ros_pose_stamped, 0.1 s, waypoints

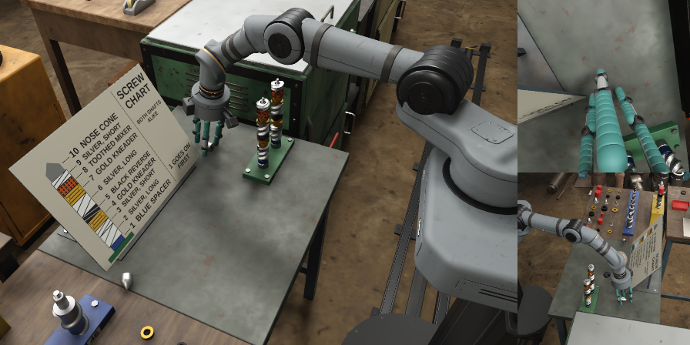R 715 -244 18, 19 -5 -98, 25 -96 10, 47. Base. Camera 265 612 841, 23 -67 -70, -95 -32 -1
pose: {position: {x: 0.7152, y: -0.2435, z: 0.0184}, orientation: {x: 0.986, y: 0.132, z: 0.093, w: 0.037}}
gripper: {position: 0.0474}
base: {forward: 0.0000, left: 0.0000, turn_left: 0.000}

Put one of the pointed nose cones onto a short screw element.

pose: {position: {x: 0.7156, y: -0.2444, z: 0.0174}, orientation: {x: 0.986, y: 0.133, z: 0.094, w: 0.036}}
gripper: {position: 0.0064}
base: {forward: 0.0000, left: -0.0001, turn_left: 0.000}
